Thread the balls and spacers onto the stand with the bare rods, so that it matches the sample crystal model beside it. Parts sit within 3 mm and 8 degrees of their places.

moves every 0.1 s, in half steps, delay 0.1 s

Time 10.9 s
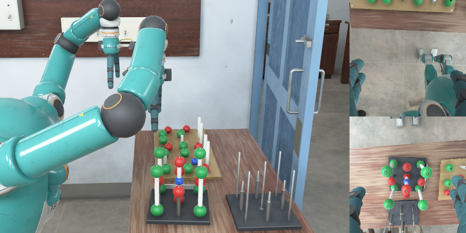C519 R485592516501600500494500600126t500425646i512574647m488574647e473568451 L445587600501600499506499400126t500575645i512426647m488426647e396566644

hold
R498494501 L498494501
R498478501499500498500e494478500 L497480499499500498500e490478497
R496460499e487458500 L496462499e481454494
R496446499501500497500e485450501 L496450499501500497500e475438490
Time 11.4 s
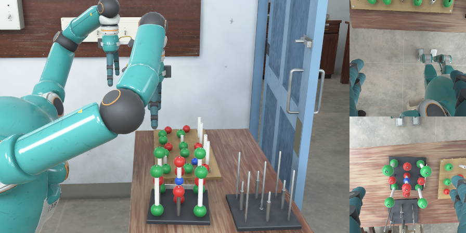C519 R485588516502600499494501600126t500425646i512574647m488574647e472567452 L445584600502600499506499400126t500575645i512426647m488426647e395564644

R497446499e485454505 L496448499e474434486
R497452499e484456503 L496452501e473436488
R497456499499500498500e484456502 L498456501499500498500e471436489
R498454501e480454505 L498456501e467430484
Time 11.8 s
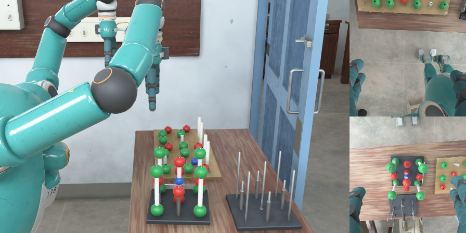C519 R484577516502600500494500600126t500425646i512574647m488574647e469556452 L443573600503600500506499400126t500575645i512426647m488426647e390550641

R498458501e478456504 L498460501e465428480
R502466499e476462504 L500464500e466426476
R504474499501500502500e474466505 L504470501e468424471
R508488499499500504500e474474505 L509482501499500503500e474428469
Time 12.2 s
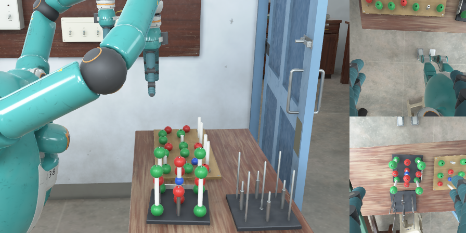C519 R483567516503600500494500600126t500425646i512574647m488574647e464546453 L443564600503600500506500400126t500575645i512426647m488426647e382534637

R511508500 L511500500499500504500
R509514501501500502500
R504508501
L498494501
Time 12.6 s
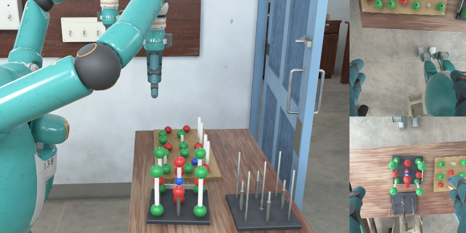C519 R485569516500600500494500600126t500425646i512574647m488574647e461544454 L445564601500600500506500400126t500575645i512426647m488426647e380524631

L496496499
B500500501
B502504508
B506512520
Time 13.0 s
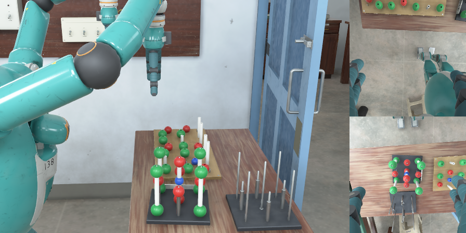C519 R485568517501600500494500600126t500425646i512574647m488574647e461543454 L445563601501600500506500400126t500575645i512426647m488426647e379524632

B510520534
B512526545
B514530553
B515532556
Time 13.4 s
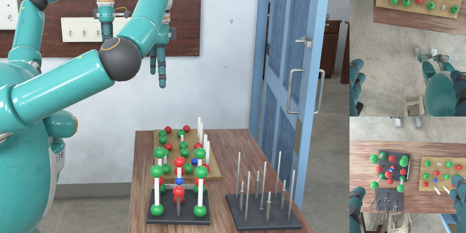C519 R488568539501600500482500598126t500425646i512574647m488574647e470543470 L439563618501600500517500402126t500575645i512426647m488426647e372524640

B514531554
B513527548
B511522540
B507515528
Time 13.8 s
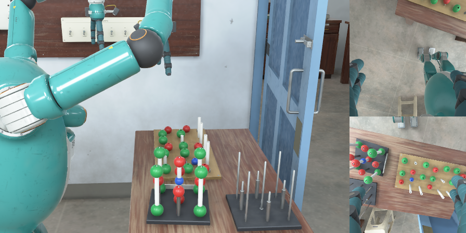C519 R488568570501600500467500594126t500425646i512574647m488574647e481543501 L426563641501600499533499406126t500575645i512426647m488426647e356525652

B503507513
B503504509
B509509518
B517517535
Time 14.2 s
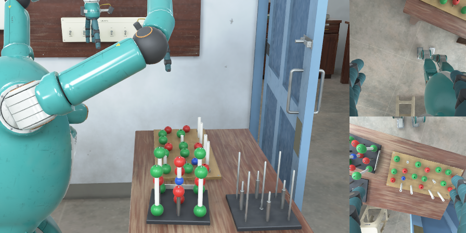C519 R486567579501600500462500593126t500425646i512574647m488574647e483543512 L422563646501600500538500407126t500575645i512426647m488426647e350525655

B524525549
B527530557
B528532559
B526529555
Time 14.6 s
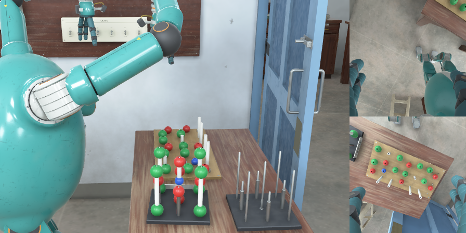C519 R486568610500600500449500586126t500425646i512574647m488574647e492543538 L411563666501600500551499414126t500575645i512426647m488426647e340525662

B522524546
B515516533
B507508516
hold
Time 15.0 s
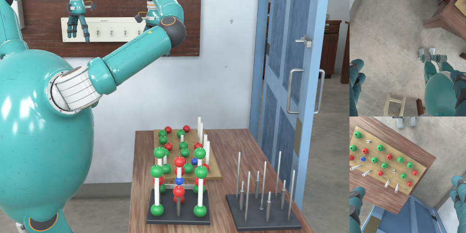C519 R480568635501600500438501579126t500425646i512574647m488574647e496543568 L400563681501600500562499421126t500575645i512426647m488426647e328525668

hold
hold
hold
hold
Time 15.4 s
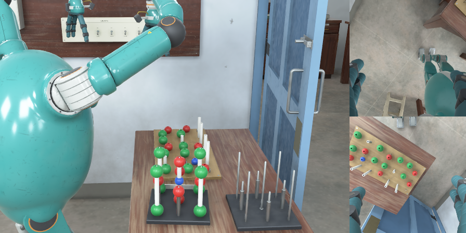C519 R480568633501600501438500579126t500425646i512574647m488574647e496543568 L400563679501600500562500421126t500575645i512426647m488426647e328524668

hold
hold
hold
hold
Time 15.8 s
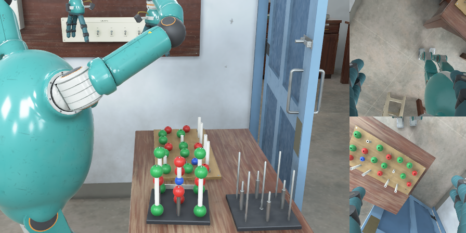C519 R480568633501600500438500579126t500425646i512574647m488574647e496543569 L399563680501600500562499421126t500575645i512426647m488426647e328524668

R501524504t500501500i500499500m500499500e506504494
R504550505t500510500i500490500m500490500e512506485
R507574508t500512500i500488500m500488500e514506480
R510590509t500511500i500489500m500489500e512504481
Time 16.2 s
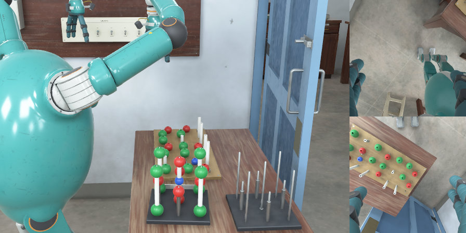C519 R481575634501600500438500579120t500431646i512568647m488568647e497544567 L399563680501600500562499421126t500575645i512426647m488426647e328525669

R510600509t500508499i500490499m500490499e517522488
R510602509t500506500i500489500m500489500e520540497
R508604512t500506500i500489500m500489500e520550502
R508602512t500506500i500488500m500488500e515550505
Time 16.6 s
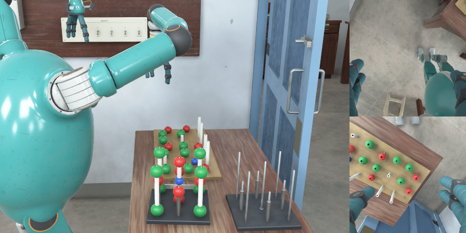C519 R483598636500600500438500579096t500441646i512554647m488554647e501549565 L400563680501600500562499421126t500575645i512426647m488426647e328525669

R508600510t500507500i500489500m500489500
R508602510t500508500i500489500m500489500
R508602510t500508500i500490500m500490500
R508602510t500509500i500495500m500495500
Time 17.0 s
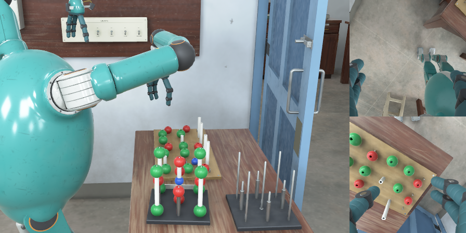C519 R485620639500600500438500579075t500449646i512542647m488542647e503561567 L399563680501600500562499421126t500575645i512426647m488426647e328524668

R510594509t500509500i500496500m500496500
R507584508t500509500
R506562504500500500500t500500499i500496500m500496500
R503540503t500507499i500491499m500491499
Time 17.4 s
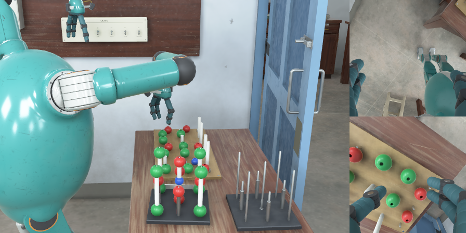C519 R486640641500600500438500579060t500460646i512537647m488537647e504573569 L400563680501600500562499421126t500575645i512426647m488426647e328524668

R501518504t500503500i500498500m500498500
Rt500512499i500494499m500494499
Rt500501500i500504500m500504500
Ri500504500m500504500
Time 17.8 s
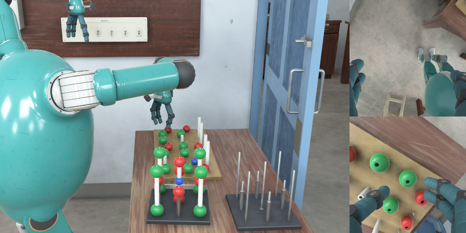C519 R487643641500600500438500579048t500466645i512531646m488531646e504576569 L399563680501600500562499421126t500575645i512426647m488426647e328524668

hold
R499504498t500504500i500495500m500495500
R499530498t500512500i500488500m500488500
R499554498
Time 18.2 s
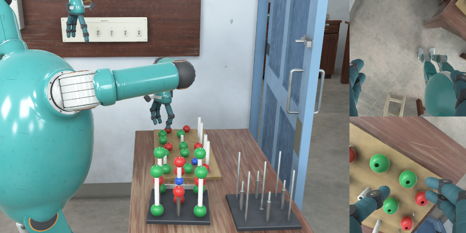C519 R487644641500600500438500579050t500466645i512533647m488533647e504576569 L399563680501600500562499421126t500575645i512426647m488426647e328524668

R499554498t500511500i500489500m500489500
R500538500t500503500i500497500m500497500
R500520500t500502500i500498500m500498500
hold
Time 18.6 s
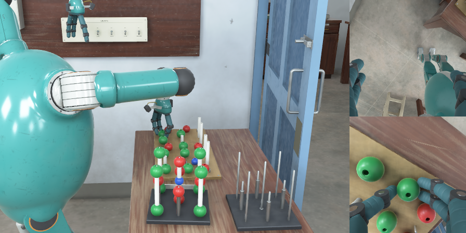C519 R487655641500600500438500579030t500476645i512523647m488523647e504582570 L400563680501600500562499421126t500575645i512426647m488426647e328524668

Rt500506499i500496499m500496499
R500500500t500509497i500493498m500493498
hold
Rt500509497i500493498m500492498
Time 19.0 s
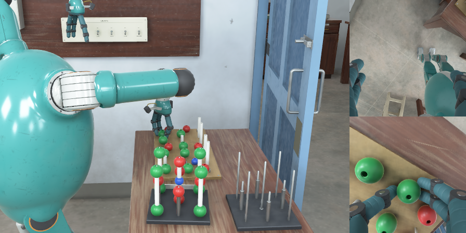C519 R487655641500600500438500579028t500477645i512522646m488522646e504583570 L400563680501600500562499421126t500575645i512426647m488426647e328524668

Rt500508498
R500496500
R500474500
R503452497
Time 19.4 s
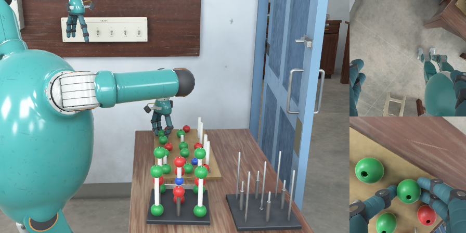C519 R487654641500600500438500579028t500477645i512522646m488522646e504583570 L400563680501600500562499421126t500575645i512426647m488426647e328524668

R518442472
R535444443500498500500e530460441
R548456426500496500500e534464422
R553466416e531474413
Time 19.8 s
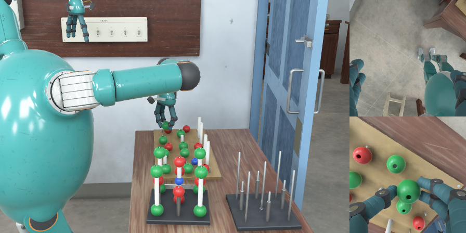C519 R492642633500600500437500578028t500477645i512522646m488522646e508576562 L399563680501600500562499421126t500575645i512426647m488426647e328524668

R556468412498496501500e527478408
R555468415e519478409
R554472413498498501500e512482409
R556470412500496500500e505480407
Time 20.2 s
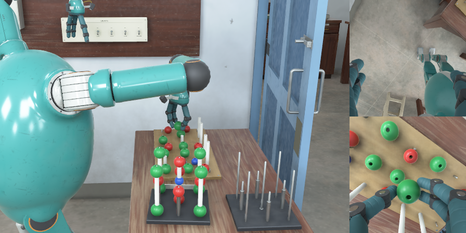C519 R504635614500600500436500576028t500477645i512522646m488522646e513570542 L399563680501600500562499421126t500575645i512426647m488426647e328525669

R556472412e500480411
R555468415498496501500
R554470413
R554470413500498500500
